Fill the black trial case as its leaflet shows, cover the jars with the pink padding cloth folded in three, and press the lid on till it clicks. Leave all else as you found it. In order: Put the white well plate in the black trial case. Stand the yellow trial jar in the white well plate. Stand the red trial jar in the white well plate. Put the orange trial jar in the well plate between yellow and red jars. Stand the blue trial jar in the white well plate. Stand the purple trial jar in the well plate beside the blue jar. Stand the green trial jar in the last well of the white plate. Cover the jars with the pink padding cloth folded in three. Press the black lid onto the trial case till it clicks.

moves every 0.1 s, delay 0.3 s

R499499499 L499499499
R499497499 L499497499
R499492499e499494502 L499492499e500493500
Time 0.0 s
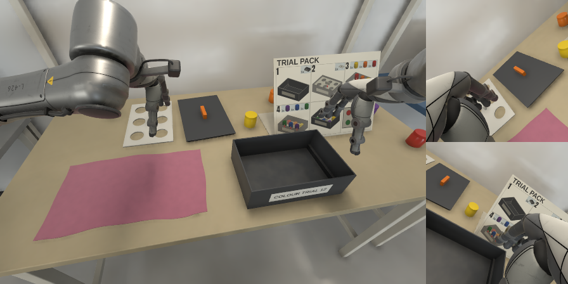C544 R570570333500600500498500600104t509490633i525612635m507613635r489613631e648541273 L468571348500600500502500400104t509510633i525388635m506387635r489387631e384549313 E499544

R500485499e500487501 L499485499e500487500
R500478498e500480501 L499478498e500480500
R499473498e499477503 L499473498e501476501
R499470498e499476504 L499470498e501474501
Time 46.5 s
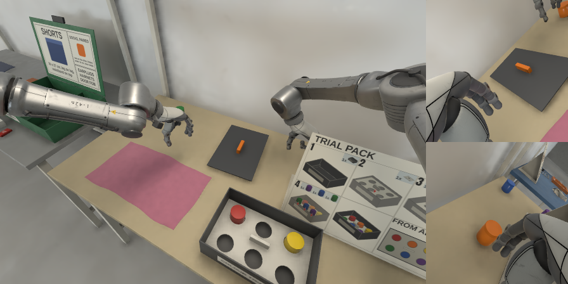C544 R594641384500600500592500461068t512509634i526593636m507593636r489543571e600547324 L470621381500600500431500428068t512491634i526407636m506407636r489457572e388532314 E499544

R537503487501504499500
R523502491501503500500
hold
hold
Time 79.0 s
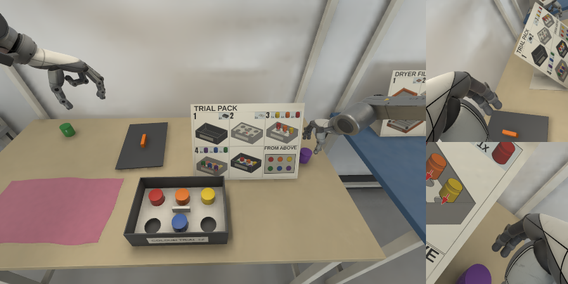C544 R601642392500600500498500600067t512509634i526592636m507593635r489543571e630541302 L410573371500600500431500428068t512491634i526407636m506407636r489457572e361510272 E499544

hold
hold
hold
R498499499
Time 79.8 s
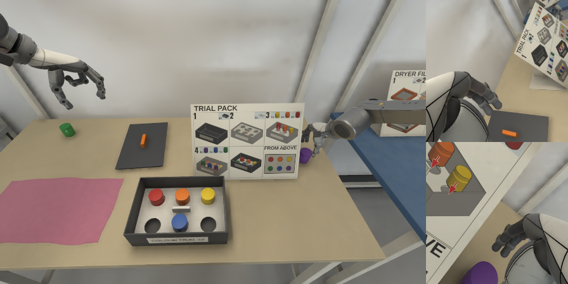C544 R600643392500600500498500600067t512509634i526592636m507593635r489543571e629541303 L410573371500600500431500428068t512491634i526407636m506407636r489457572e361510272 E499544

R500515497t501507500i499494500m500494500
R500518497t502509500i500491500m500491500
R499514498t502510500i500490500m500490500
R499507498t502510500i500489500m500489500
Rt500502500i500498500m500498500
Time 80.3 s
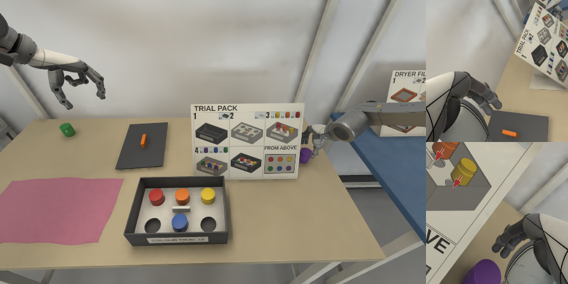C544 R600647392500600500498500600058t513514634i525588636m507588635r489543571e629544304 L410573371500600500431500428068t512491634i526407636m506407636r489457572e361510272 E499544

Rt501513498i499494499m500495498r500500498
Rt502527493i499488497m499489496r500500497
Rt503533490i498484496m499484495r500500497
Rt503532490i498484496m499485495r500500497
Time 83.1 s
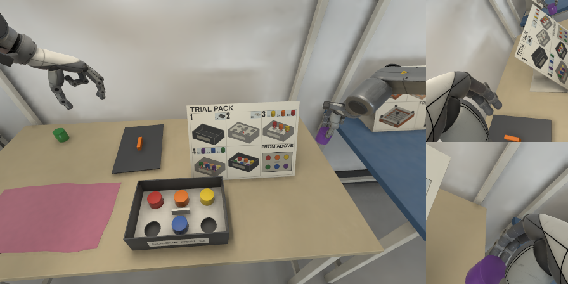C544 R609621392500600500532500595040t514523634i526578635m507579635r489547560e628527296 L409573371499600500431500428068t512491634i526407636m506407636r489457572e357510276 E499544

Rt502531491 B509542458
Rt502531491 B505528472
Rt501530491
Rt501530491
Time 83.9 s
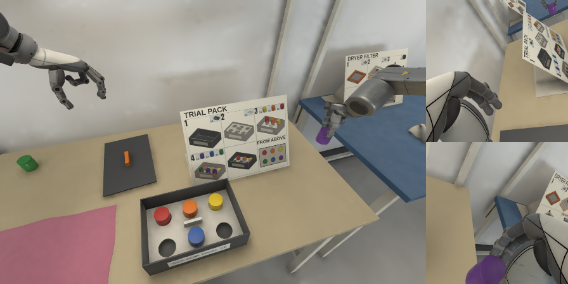C544 R610621392500600500532500595040t514523634i525578635m507579635r489547560e632527297 L410573371500600500431500428068t512491634i526407636m506407636r489457572e361509272 E499544

Rt501530491
Rt501530491
Rt501530491
Rt501531491
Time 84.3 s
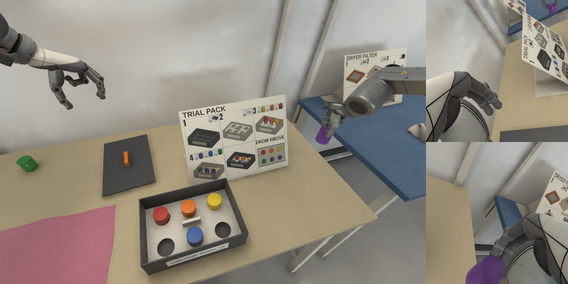C544 R610621392500600500532500595040t514523634i525578635m507579635r489547560e632527297 L410574371500600500431500428068t512491634i526407636m506407636r489457572e361510272 E499544

Rt501531491
R492498493t501531491
R480497483t501530491
R468496473t501530491
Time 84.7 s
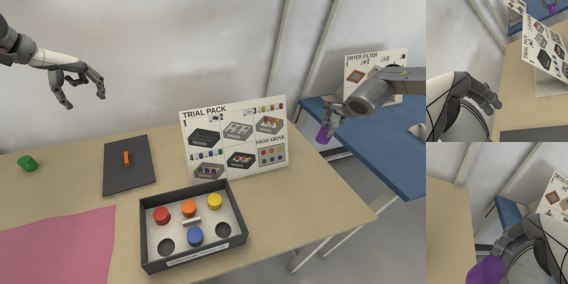C544 R610621392500600500532500595040t514523634i525578635m507579635r489547560e631527297 L410573371500600500431500428068t512491634i526407636m506407636r489457572e361510272 E499544

R461496467500501500500t501530491
R457496465t500531491
R456497464499501500500t500531491
R456498464499501500500t500531491
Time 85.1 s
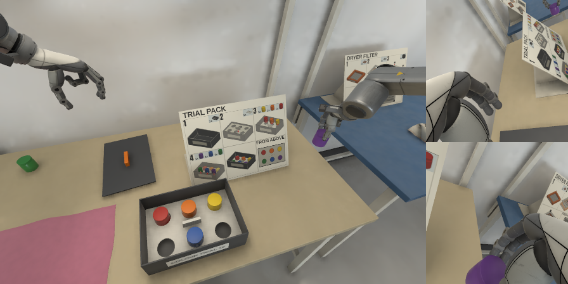C544 R601620385500600501532499595040t514523634i525578635m507579635r489547560e632524295 L410573371500600500431500428068t512491634i526407636m506407636r489457572e361510272 E499544

R456498464499502500500t500531491e487494513
R456498464t500530491
R455499463499501499500t500530491
R456500463t500530491
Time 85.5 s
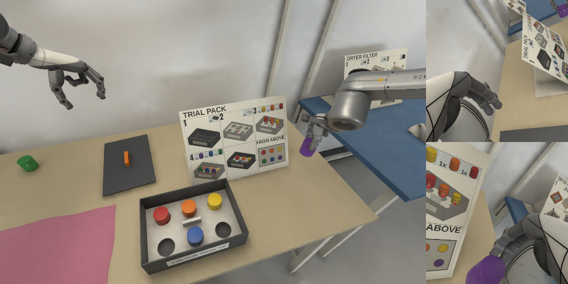C544 R583619371500600501534499594040t514523634i525578635m507579635r489547560e630522297 L410573371500600500431500428068t512491634i526407636m506407636r489457572e361510272 E499544

R456500463499501500500t500531491
R457500463t500531491
R457501464499501500500t500531491e467502529
R457502464499501500500t500531491
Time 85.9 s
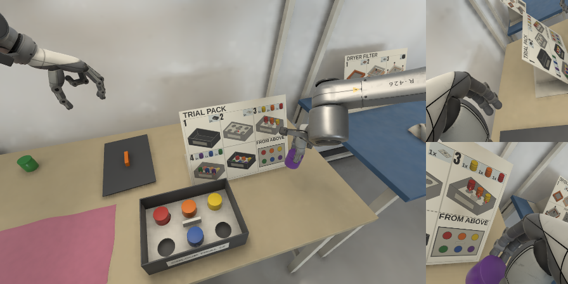C544 R565619356500600501536499593040t514523634i525578635m507579635r489547560e623521305 L410573371500600500431500428068t512491634i526407636m506407636r489457572e361510272 E499544

R456502464499501500500t500531491
R456503464499501500500t500530491
R457504464499501500500t500530491
R458506464500501500500t500530491
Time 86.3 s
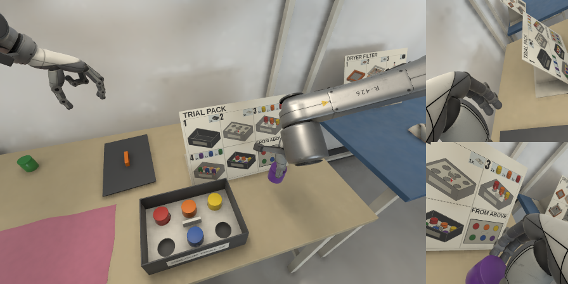C544 R548619342500600501537499593040t514523634i525578635m507579635r489547560e609523317 L410573371500600500431500428068t512491634i526407636m506407636r489457572e361510272 E499544

R458507464500501500500t499531491
R458510465t499531491
R459513466499501500500t499531491m500485495
R464520469t499531491e441528512
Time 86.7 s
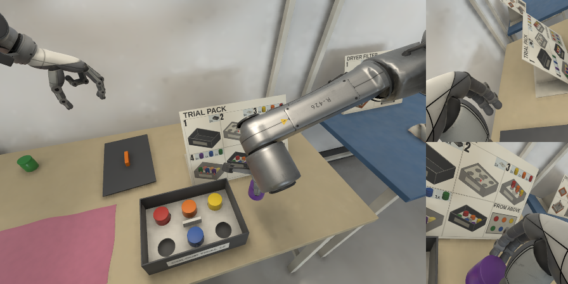C544 R530621328500600501539499592040t514522634i525578635m507579635r489547560e587530329 L410574371500600500431500428068t512491634i526407636m506407636r489457572e361510272 E499544

R471527474500501500500t499531491e442520507
R482530483t499531491e457516503
R492529492t499530491i499485497e478518501
R500521497t499530491e495516501
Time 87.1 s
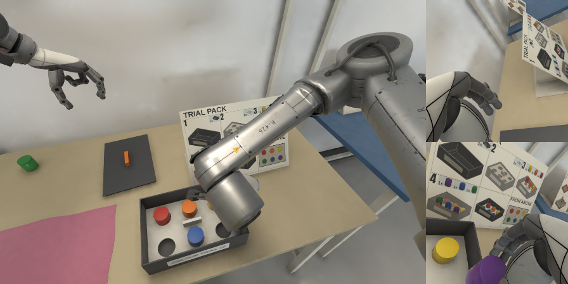C544 R514628315500600500540500592040t514523634i525578635m507579635r489547560e562540334 L410574371500600500431500428068t512491634i526407636m506407636r489457572e362510272 E499544

Rt499530491e499505500
R502501499t499530491
Rt499529491m500486495
Rt499529492
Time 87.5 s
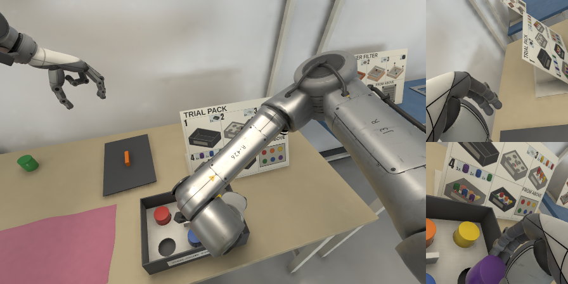C544 R510639312500600500540500591040t514523634i526578636m507579635r489547560e556547334 L411574371500600500431500428068t512491634i526407636m506407636r489457572e362510272 E499544

Rt499528492i498486497m499486496
Rt499528492
R502500499t499528492m499487496
R502500499t499527493
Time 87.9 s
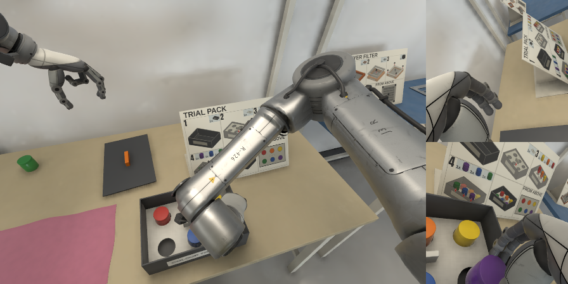C544 R510638312500600500540500592040t514522634i527578636m508579635r489547560e555545335 L410573371500600500431500428068t512491634i526407636m506407636r489457572e362510272 E499544

Rt499527493
R501499499t499527493
Rt499527493
R501501500t499527492
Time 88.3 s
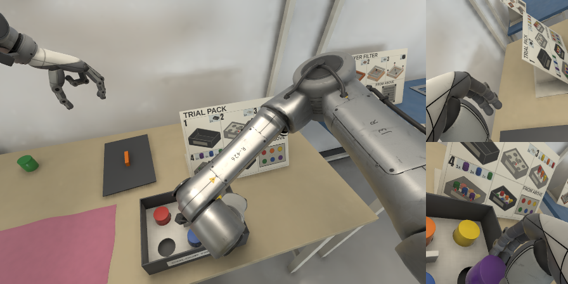C544 R511638312500600500540500592040t514522634i527578636m507579635r489547560e556545335 L410574371500600500431500428068t512491634i526407636m506407636r489457572e362510272 E499544

R500507501t499528492
R498513502t499529492m500486496
R499517501t499531491i497484496m500485495
R500517500t499531490
R501515499t499531490
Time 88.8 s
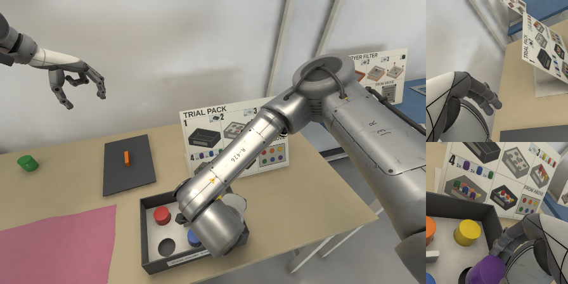C544 R510641313500600500540500592040t514522634i527578636m507579635r489547560e555547335 L410573371500600500431500428068t512491634i526407636m506407636r489457572e361510272 E499544

R501513499t500532490
R501508499t500533490
R501504499t500533490m499484495
Rt500532490m499485495
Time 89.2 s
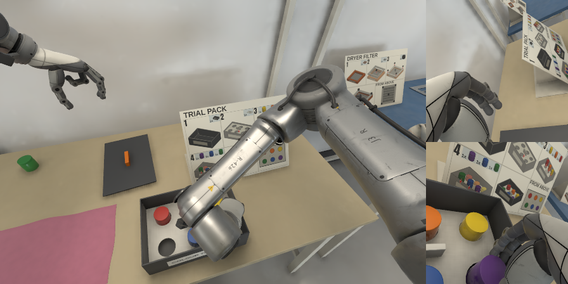C544 R510648313500600500540500592040t514522634i526578636m508579635r489547560e554552334 L410574371500600500431500428068t512491634i526407636m506407636r489457572e362510272 E499544

Rt499531491
Rt499530491i498485496m499486495
Rt499530491
Rt499521495i499490498m500490497 L498501499500499500500
R502499499t500506499i500497500m500497500 L486509500500495500500
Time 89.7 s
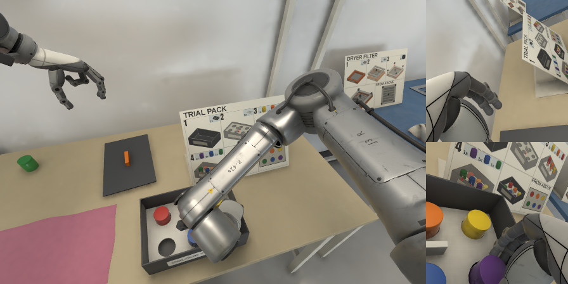C544 R510649313500600500540500592040t514522634i526578635m507579635r489547560e554553334 L410574371500600500431500428068t512491634i526407636m506407636r489457572e362510272 E499544

R501498499t500499500i500501500m500501500 L472519501500491500500
R501497499 L461527502500487500500
R501495499i500501500m500501500 L455531503500485500500
R501488499t500500499i500501500m500501500 L453533503501483500500e495509496
R501479499t500498500i500503500m500503500 L453532503501482501500
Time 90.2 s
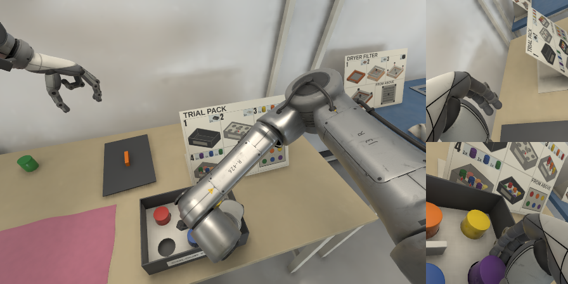C544 R510649313500600500540500592043t514520634i526579636m507580636r489547560e554553334 L402579372500600500437500422068t512491634i526407636m506407636r489457572e359512270 E499544

R501469499t499494500i499507500m500507500r500499503 L453531504501481501500
R504463501t499492501i499509500m500509500r500499506 L453532503500481501500
R512457507499498500500t499491500i500509500m500510500r500499506 L453532503500480501500
R522455514499496500500m500505500r500499506 L453533503501480501500e500510509
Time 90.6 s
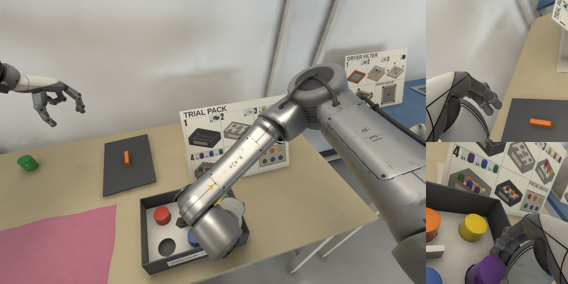C544 R510642313500600500540500592047t513519634i526582636m507583636r489546560e555547335 L383592373500600500457500409068t512491634i526407636m506407636r489457572e357516268 E499544

R531457519500496500500r500498505 L454532503501480501500e502509513
R536461521500496500500t500499500 L454531504501480501500
R539464521500495500500 L453532504501480501500
R541465521500495500500r500500501 L452533504501480501500
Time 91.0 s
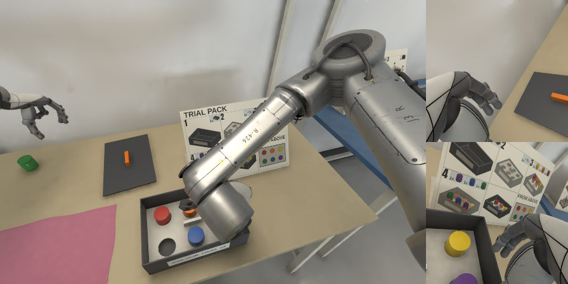C544 R516625317500600500537500593067t512509634i526592636m507593636r490545568e570529332 L363606375501600499484499401068t512491634i526407636m506407636r489457572e357520270 E499544

R543467519500495500500 L452532504501480501500e501527517
R545468518500495500500 L452532504501480501500e502530518
R546469516500495500500 L452532503501481501500e505530522
R547470514500495500500 L453532504501482501500e510530527
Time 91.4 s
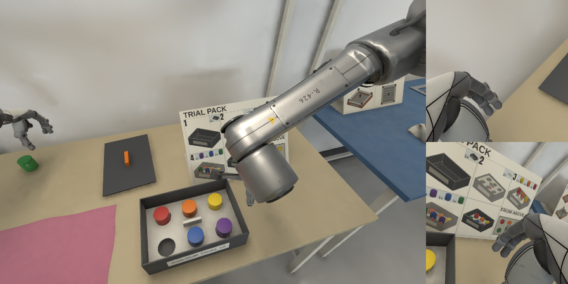C544 R531611326500600500531500595068t512509634i526592636m507593636r490543571e597513320 L343620377501600499512499401068t512491634i526407636m506407636r489457572e357528276 E499544

R549471512500495500500 L453531504501483501500
R550471511500495500500 L455529505501485501500
R550471508500494500500 L462524504501488502500
R550473506500494500500 L471519503500490502500
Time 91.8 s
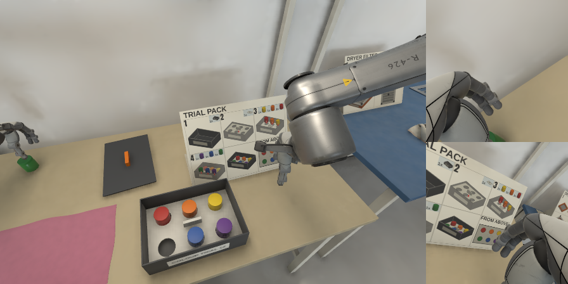C544 R550598333500600500523500597068t512509634i526592636m507593636r490543571e623506297 L324634379501600499537499407068t512491634i526407636m506407636r489457572e360540285 E499544

R551474503500495500500 L485510501
R553474501500496500500 L496503500
R553474498500496500500
R552475496500495500500
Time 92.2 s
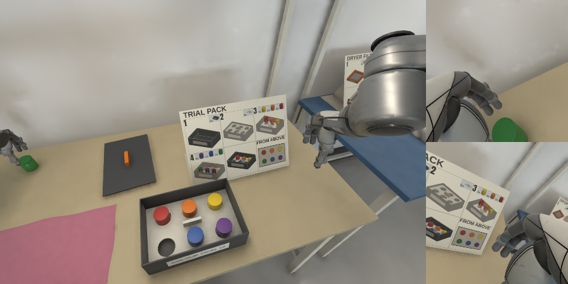C544 R570587336500600500515500599068t512509634i526592636m507593636r489543571e641509269 L309643381501600499551499414068t512491634i526407636m506407636r489457572e363553291 E499544

R549478495500496500500
R541482495500497500500
R524489496500498499500
R509496498
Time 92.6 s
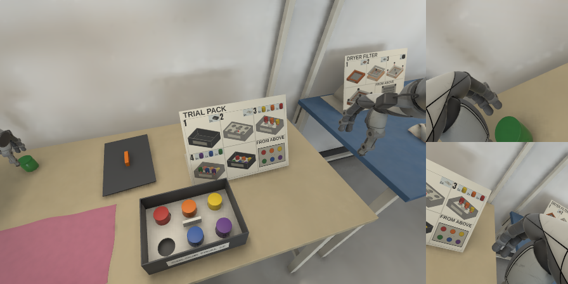C544 R590577336499600500509501600068t512509634i526592636m507593636r489543571e649516245 L309643381500600500552500414068t512491634i526407636m506407636r489457572e363554292 E499544

hold
hold
hold
hold
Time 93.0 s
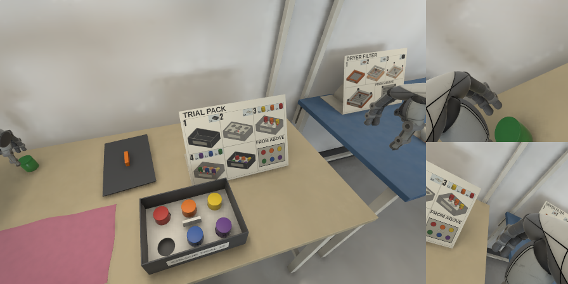C544 R599573335500600500507500600068t512509634i526592636m507593636r489543571e650518240 L309643381500600500552500414068t512491634i526407636m506407636r489457572e363554292 E499544

L502497498
R500499498 L503497497
hold
hold
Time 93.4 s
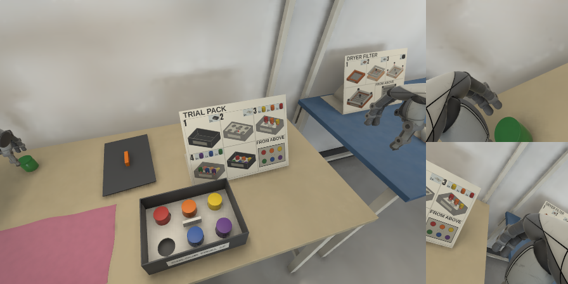C544 R599573335500600499507501600068t512509634i526592636m507593636r489543571e650518240 L309644381500600500552500414068t512491634i526407636m506407636r489457572e363553292 E499544

hold
L500506501t500498500i499501499m500502499
L499513502501499499500t501494500i499504499m500506499
L500517502t501491500i500507500m500509500
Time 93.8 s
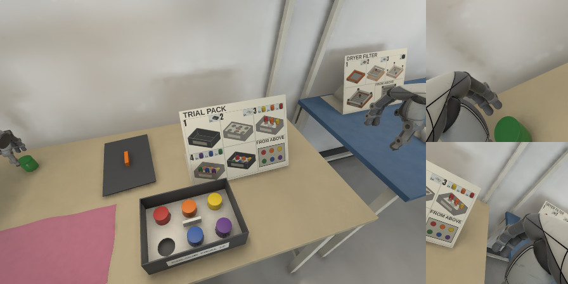C544 R599573335500600499507501600068t512509634i526592636m507593636r489543571e650518240 L309643381500600500552500414068t512491634i526407636m506407636r489457572e363552291 E499544

L499513500t502490500i500509500m500510500
L501507499t502490500i500511500m500511500
Lt501491500i500511500m500505500
Lt500502500i500504500m501500500
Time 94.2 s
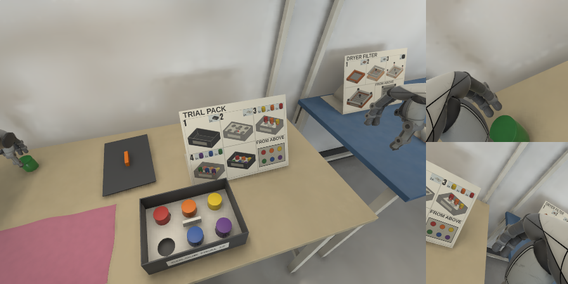C544 R599573335500600499507501600068t512509634i526592636m507593636r489543571e650518240 L309649382501600500552500415054t513484634i526413635m506415635r489457572e365560293 E499544

Lt500496499m500503499
L501499498t501481496i499507498m500510497r500499497
Lt503468491i498513497m499515495r500500497
Lt503466489i498516496m499517494r500500497
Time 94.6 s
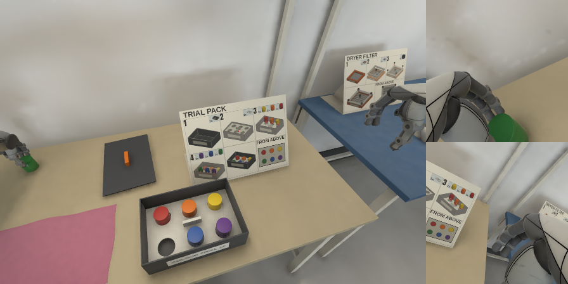C544 R599573335500600500507500600068t512509634i526592636m507593636r489543571e650518240 L309650382501600500552500415044t513481634i526421635m507420635r489457572e365561294 E499544

Lt503466489i498518496m500518494r500500497
Lt503466490m500519494r500500497
L501497499t503467490r500500497
L502489499t503466489r500499497
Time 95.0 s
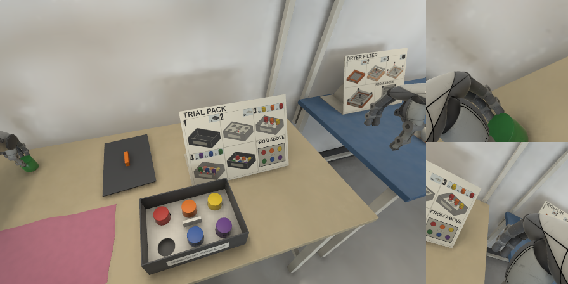C544 R599573335500600499507501600068t512509634i526592636m507593636r489543571e650518240 L309650382501600500552500415039t514477633i525421635m506421635r489457568e365561294 E499544

L504480498t503467490i498516496m500517494r500499497
L512473495500501501500t502469491i498515496m500516495r500499497e492463494
Re500497503 L522472490t502470491i498514496m500515495e490453488
L533474483500500500500t502471492i498514497r500499498e485455475
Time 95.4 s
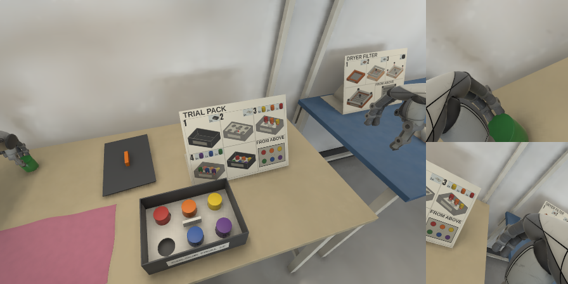C544 R599573335500600499507501600068t512509634i526592636m507593636r489543571e650518240 L309648382501600500552500415039t514477634i526422635m507422635r489456564e364557292 E499544

R501500498 L543478479t502472492
L548480479t502472492r500498499
L549481480t502472492
L548484480t502472493
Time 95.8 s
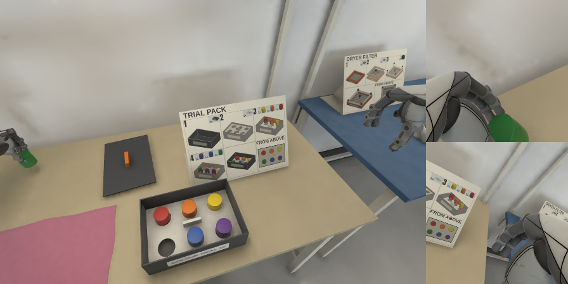C544 R599574335500600499507501600068t512509634i526592636m507593636r489543571e650519240 L318638378499600500552501415039t514478634i526422635m507422635r489455561e358540283 E499544

L548485480t502472493
L549486480t502472493i498513497
L549486480t502472492m499514496
L548487480t502472492e499489490
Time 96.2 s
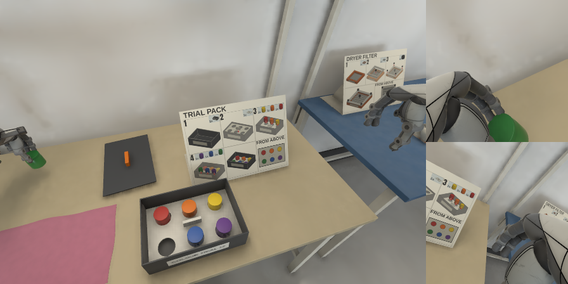C544 R599573335500600499507501600068t512509634i526592636m507593636r489543571e650519240 L337631370499600501552501415039t514478634i526422635m507422635r489453560e353534270 E499544

L548487480t502472492
L549488480t502470492i499514497m500515495
L548489480t502470491
L544490482t502470491
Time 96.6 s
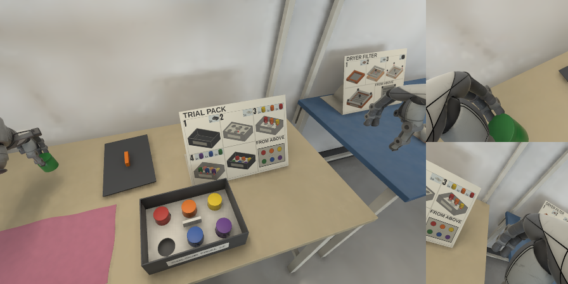C544 R599573335500600499507501600068t512509634i526592636m507593636r489543571e650519240 L357625362499600501552501415039t514478634i525422635m506422635r489453560e352529264 E499544

L537492484t502471492
L522495490t502471492
L509498496t502472492
L501499499t502472492
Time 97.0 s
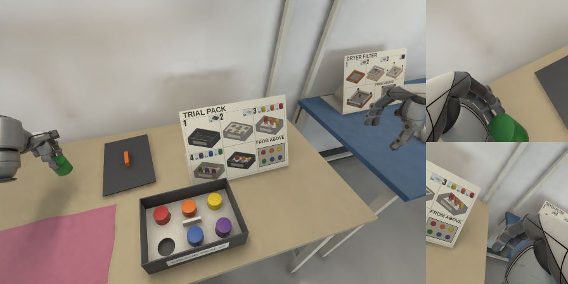C544 R599573335500600499507501600068t512509634i526592636m507593636r489543571e650518240 L375621355500600501552501415039t514478634i526422635m507422635r489453560e351528262 E499544

Lt502473493i498513497
Lt502473493m500514496
Lt502473493
L500500500t502473493
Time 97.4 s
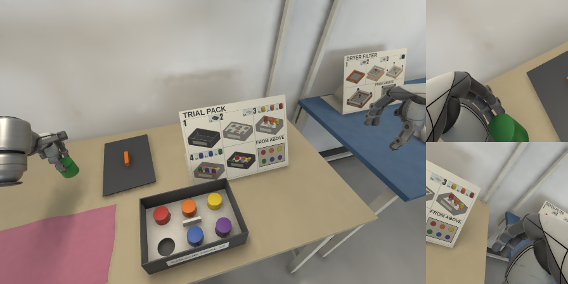C544 R599573335500600499507501600068t512509634i526592636m507593636r489543571e650518240 L379620353500600500552500415039t514478634i526422635m507422635r489453560e351528263 E499544

L499500500t502473493m499514495
Lt502473493
Lt502474493
Lt502473493
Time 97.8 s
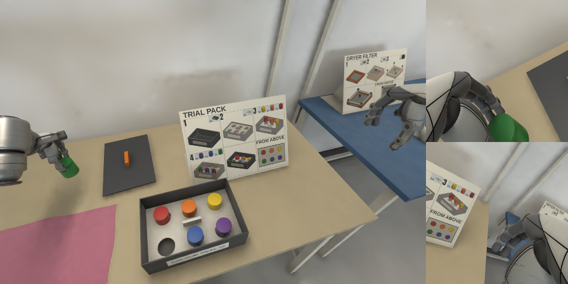C544 R599573335500600499507501600068t512509634i526592636m507593636r489543571e650519240 L379621353500600500552500415039t514478634i526422635m507422636r489453560e351528263 E499544

Lt502473493
Lt502472492 B500500502
Lt502472492 B500501508
L500500499t502472492 B499502518
Lt502472492i498514496m500515495 B498503528
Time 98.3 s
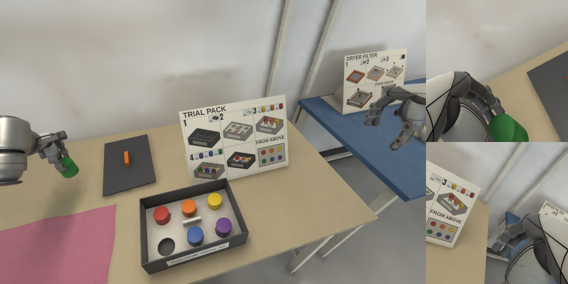C544 R599573335500600499507501600068t512509634i526592636m507593636r489543571e650519240 L379621353500600500552500415039t514478634i526422635m507422635r489453560e351528263 E499544

Lt502472492 B498504537
Lt502471492 B498505545
Lt502470492 B497505554
Lt502470491i498515497 B496506562
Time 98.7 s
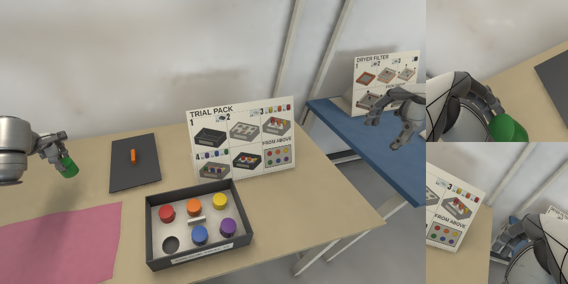C544 R599573335500600499507501600068t512509634i526592636m507593636r489543571e649519242 L379621353500600500552500415039t514478634i526422635m507422635r489453560e350528260 E499544

Lt502470491 B496507569
Lt502470491 B496508574
Lt502470491 B496508579
Lt502471492i498514496 B495508583
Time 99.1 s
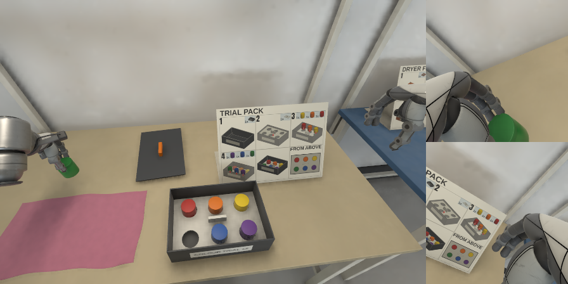C544 R599573335500600499507501600068t512509634i526592636m507593636r489543571e649519244 L379621353500600500552500415039t514478634i526422635m507422635r489453560e349528259 E499544

Lt502472492 B495508586
Lt502472492 B495508587
Lt502472492i498513497m500514495 B495509587
Lt502471492i498514497 B495509586
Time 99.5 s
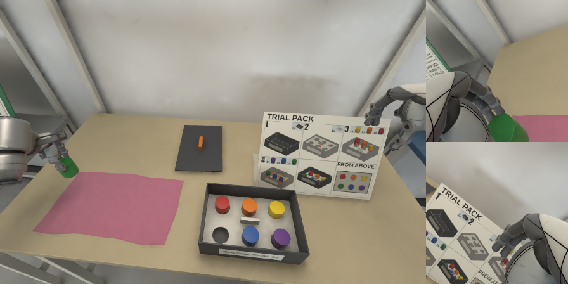C544 R599573335500600499507501600068t512509634i526592636m507593636r489543571e649518244 L379621353500600500552500415039t514478634i526422635m507422635r489453560e349528258 E499544

Lt502471492m499515495 B495508584
Lt502471492m499515495 B496507581
Lt502471492 B496508577
Lt502472492 B496507571
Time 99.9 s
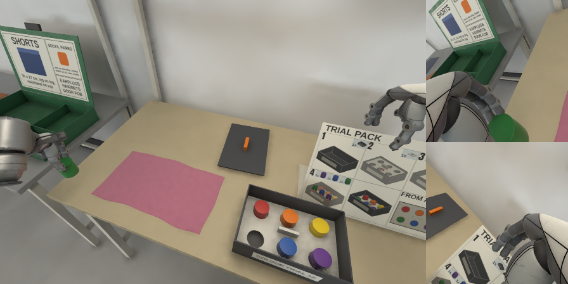C544 R599573335500600499507501600068t512509634i526592636m507593636r489543571e649518244 L379621353500600500552500415039t514478634i526422635m507422635r489453560e350528258 E499544

Lt502472492 B496507565
Lt502472492 B497506558
Lt502472492 B498505550
Lt502472492 B498504541
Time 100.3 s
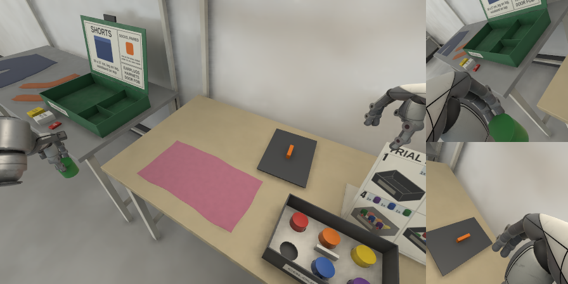C544 R599573335500600499507501600068t512509634i526592636m507593636r489543571e649518243 L379621353500600500552500415039t514478634i526422635m507422635r489453560e350528259 E499544

Lt502472492 B498503531
Lt502472492 B499502522
Lt502472492 B499501512
Lt502472492
